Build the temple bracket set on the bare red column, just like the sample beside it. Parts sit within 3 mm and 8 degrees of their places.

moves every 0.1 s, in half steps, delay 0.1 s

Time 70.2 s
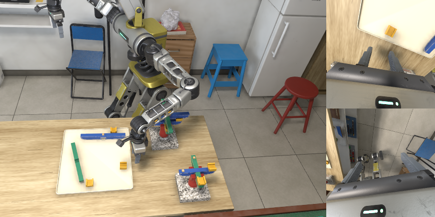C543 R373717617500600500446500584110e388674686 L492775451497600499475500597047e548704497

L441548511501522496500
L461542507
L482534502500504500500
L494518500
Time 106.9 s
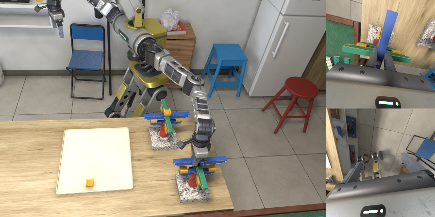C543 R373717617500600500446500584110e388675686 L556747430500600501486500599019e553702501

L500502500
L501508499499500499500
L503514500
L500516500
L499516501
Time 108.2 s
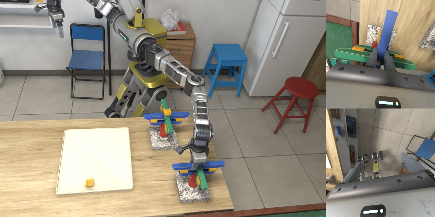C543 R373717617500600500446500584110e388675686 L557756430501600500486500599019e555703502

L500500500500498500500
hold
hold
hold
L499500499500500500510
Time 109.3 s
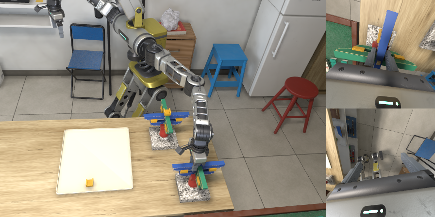C543 R373717617500600500446500584110e388675686 L556756430501600500485500599028e554703502

L497462500
L486438501500496503500
L470426500499488504500
L443436500499478507500
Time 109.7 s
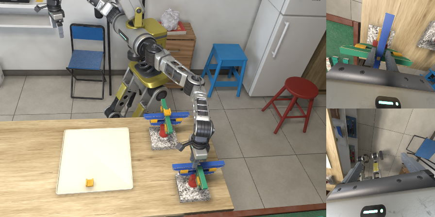C543 R373717617500600500446500584110e388675686 L555748430500600500484500599028e554702501

L418456501498470509500
L405480500496466510500
L405498500495464512519
L407512498495464512500
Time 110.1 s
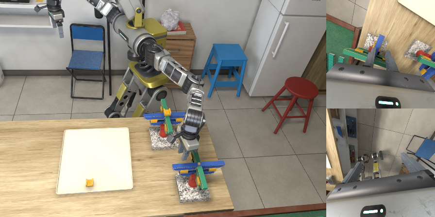C543 R373717617500600500446500584110e388675686 L540738430494600497464501593028e552702500

L407518498495464512500
L409522498495464512500
L411526499493466510500
L412530498493466510500
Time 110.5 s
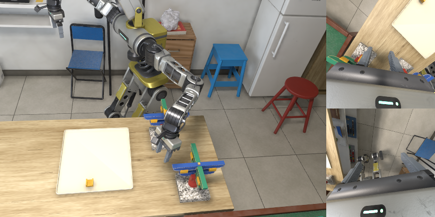C543 R373717617500600500446500584110e388675686 L519741429488599490440501580047e552702500

L414532497492464509500
L414534497491464510500
L415536498489464509500
L418538498490464507500
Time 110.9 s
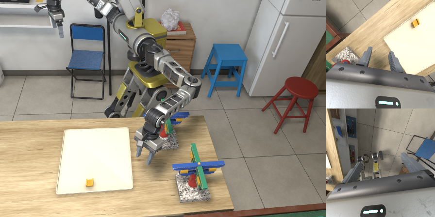C543 R373717617500600500446500584110e388675686 L500748429485597480422501562047e550703498

L419538496489464506500
L419540496489466506500
L421542498489466506500
L422544496489464503500e445506474
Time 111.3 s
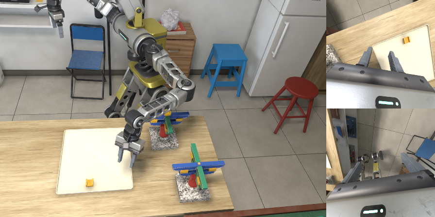C543 R373717617500600500446500584110e388675686 L482757428488594469408501539047e542704494

L423544498489464503500e435506473
L423544498487464505500e432510476
L426546497487464502500
L425548496487464502500
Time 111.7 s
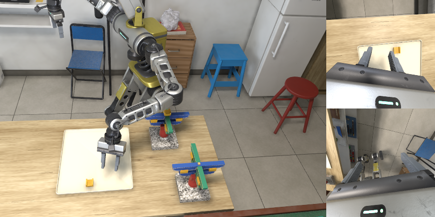C543 R373717617500600500446500584110e388674686 L466767428495591459401501514047e529706489

L426554500489466500500
L431556501490474499500
L439556501494484500500
L462548500497492500500
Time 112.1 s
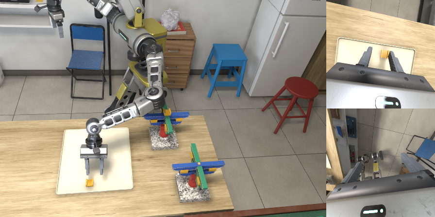C543 R373717617500600500446500584110e388675686 L449778427506587451401501490047e508712486

L484534499
L496518499
hold
hold
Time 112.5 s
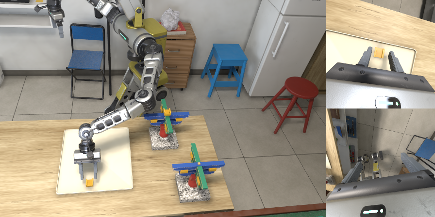C543 R373717617500600500446500584110e388675686 L444786427508587450401501486047e500716487

hold
hold
L501512501
L500526503
L500534503
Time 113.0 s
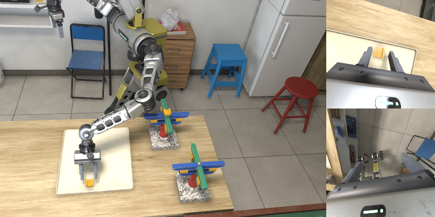C543 R373717617500600500446500584110e388675686 L444789428507587450401501486047e500717487

L501536501
L500530500
L500520500500498500500
L500510500
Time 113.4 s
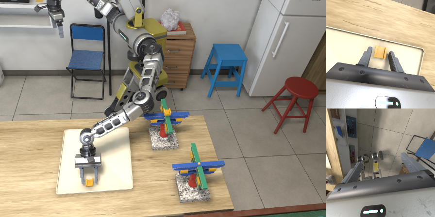C543 R373717617500600500446500584110e388675686 L444795428508587451401501486047e499720488

L500502500
hold
L500500500500500500460
L500500500500500500460
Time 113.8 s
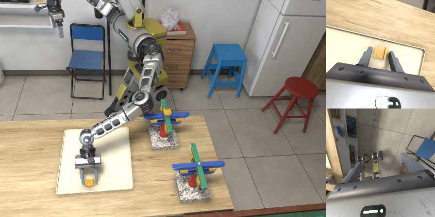C543 R373717617500600500446500584110e388675686 L444795428508587451401501485046e498720488

L500500500500500500467
hold
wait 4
L500484500
L500464500e508476494
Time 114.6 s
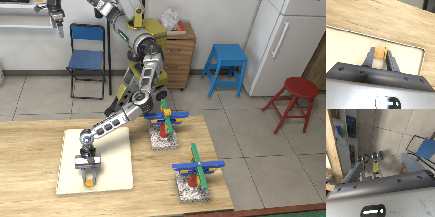C543 R373717617500600500446500584110e388675686 L444795428508587451401501485032e498720488

L506436500
L516418501
L533408500
L548406501
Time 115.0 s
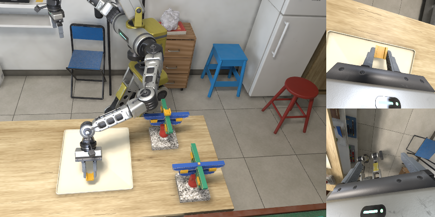C543 R373717617500600500446500584110e388675686 L447780428508587450401500486032e503714487

L564412502
L575422501
L584432501
L591440502
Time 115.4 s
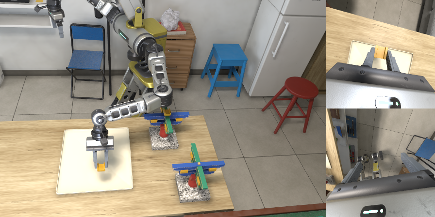C543 R373717617500600500446500584110e388675686 L461762428507586450401500486032e519707487

L596448502
L599454502
L599458502
L602462501
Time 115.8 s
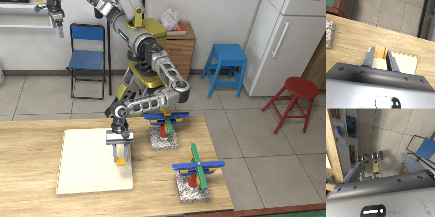C543 R373717617500600500446500584110e388675686 L482751429507586450401500486032e538704492

L603468503
L606472503e570502545
L606476503e563506547
L608478501e557508550
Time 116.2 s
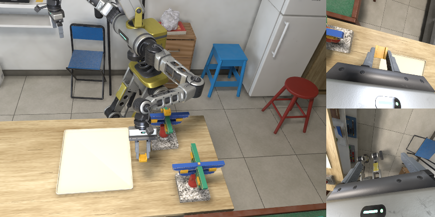C543 R373717617500600500446500584110e388675686 L505744429507587450401500486032e554703501

L608482501e550506552
L608484501e544506549
L608488501e542508552
L609492503e534510545
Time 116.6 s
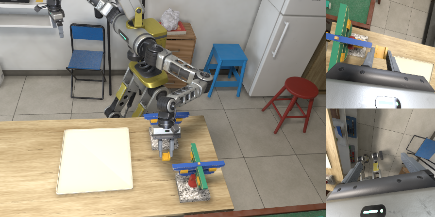C543 R373717617500600500446500584110e388675686 L529740429508587450401500486032e565705513

L609496503
L608500501499498499500
L599506502
L585514502
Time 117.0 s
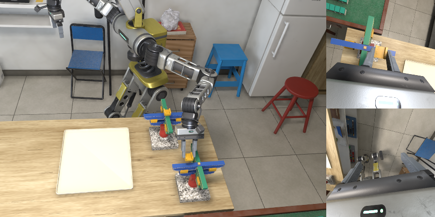C543 R373717617500600500446500584110e388675686 L552739430508586450401501485032e572707522

L555520502
L526524502
L506516500
hold
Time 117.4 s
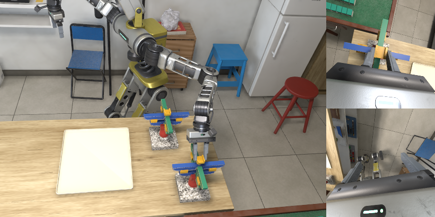C543 R373717617500600500446500584110e388675686 L562744430508586450401501485032e575708527

L500500500
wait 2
L500504500
L503508500500498500500
L503510500
L501508499
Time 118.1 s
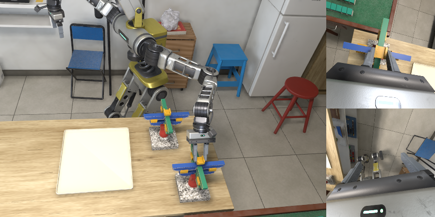C543 R373717617500600500446500584110e388675686 L562745430509586450401501484032e575708527

L500508500
L500510500
L500510500
L500508500
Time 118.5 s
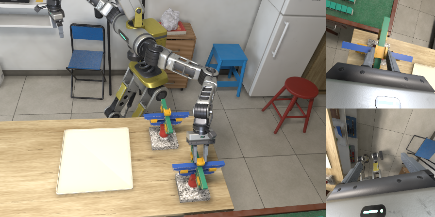C543 R373717617500600500446500584110e388675686 L562747430509586450401501484032e575708527

hold
hold
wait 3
L500500500500500500510
L500500500500500500509
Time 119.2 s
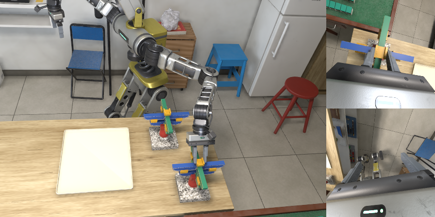C543 R373717617500600500446500584110e388675686 L562748430509586450401501484032e575708527

hold
hold
hold
hold
L500486500e499506499
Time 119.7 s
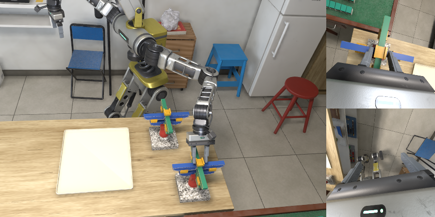C543 R373717617500600500446500584110e388675686 L562748430509586450401501484041e575708527

L501466501
L497444506
L491430519501502499540
L479432546500502500540
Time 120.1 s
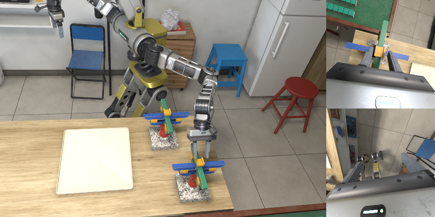C543 R373717617500600500446500584110e388675686 L562739431509586450401501484041e575708527

L470448571500500500540
L465464579500498500533
L466476575e514508540
L476486559
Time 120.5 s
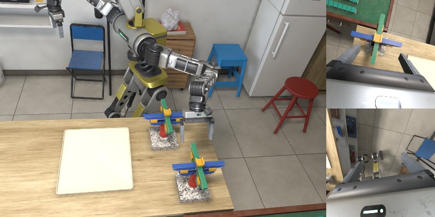C543 R373717617500600500446500584110e388675686 L556728446509586450401501484110e578706534

L483492539
L490498520
hold
hold
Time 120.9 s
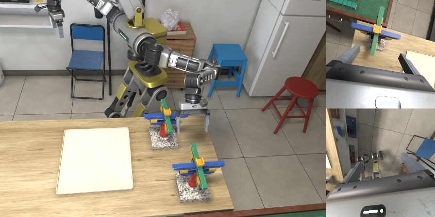C543 R373717617500600500446500584110e388674686 L553726453509586450401501484110e579707539

hold
hold
hold
hold
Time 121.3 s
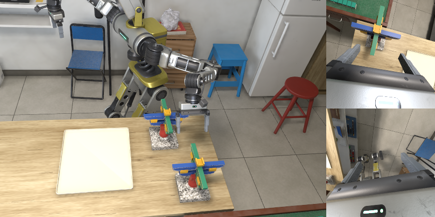C543 R373717617500600500446500584110e388674686 L553727453509586450401501484110e579707539

hold
hold
hold
hold
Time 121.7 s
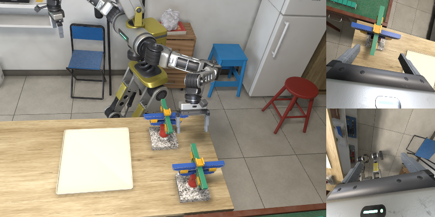C543 R373717617500600500446500584110e388674686 L553727453509586450401501484110e579707539

done
